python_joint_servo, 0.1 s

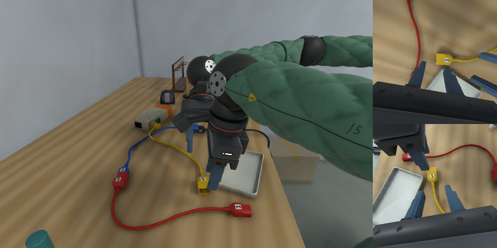R joints 90 7 -92 60 122 -64 -71, 924 236 69, -14 61 -78, 91 39 14, 44. L joints 89 50 -88 93 84 -85 58, 879 320 62, 15 -2 -99, 25 -97 6, 39. Torso joints 514. Camera 837 643 351, 26 -85 -46, -96 -29 -1
right.servo_j([1.566, 0.119, -1.608, 1.045, 2.135, -1.119, -1.237])
right.gripper.move(0.044)
left.servo_j([1.561, 0.874, -1.529, 1.622, 1.474, -1.475, 1.005])
left.gripper.move(0.039)
torso.move(0.514)

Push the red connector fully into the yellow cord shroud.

right.servo_j([1.518, 0.095, -1.567, 1.011, 2.190, -1.124, -1.177])
left.servo_j([1.551, 0.924, -1.533, 1.691, 1.490, -1.531, 1.056])
